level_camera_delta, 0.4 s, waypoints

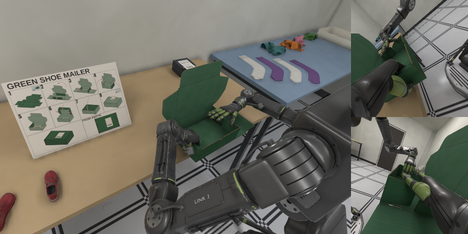R 325 709 754, -31 79 -52, -75 -54 -38, 50, tips 70 86 88, 34 145 94, 6 157 98, -23 148 93, -49 123 84. L 147 703 581, 10 99 6, -79 12 -60, 8, tips 15 -39 122, 20 -61 124, 5 -62 124, -13 -62 121, -28 -62 110. Base. Camera 1516, 8 66 75, 99 -12 0

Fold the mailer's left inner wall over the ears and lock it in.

R491503492500500499501t500499500i500501499m500500500r500500500l499503495 L499492500521500472520t500513502i500494501m500493501r500493500l500491500 B500500500
